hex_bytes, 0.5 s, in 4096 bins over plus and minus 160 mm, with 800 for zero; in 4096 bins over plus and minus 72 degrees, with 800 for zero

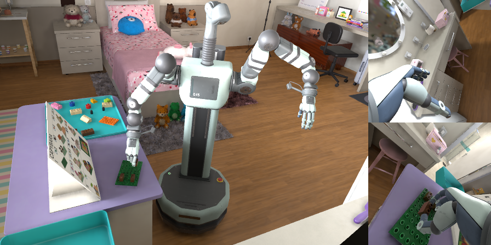R -169 859 998, 0 100 0, -3 0 -100, 17, tips 14 19 91, 14 58 92, 5 38 53, -8 36 47. L 577 648 1095, 0 100 0, 12 0 99, 81, tips 13 10 103, 18 -89 104, 3 -90 105, -11 -90 102. Base. Camera 1688, 3 53 85, 100 -6 0

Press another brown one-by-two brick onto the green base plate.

7FA80A846800800800FA97F07FC7F98008008008008008008008008008048007FE800800800000800800800800800800800800800800800800800800800
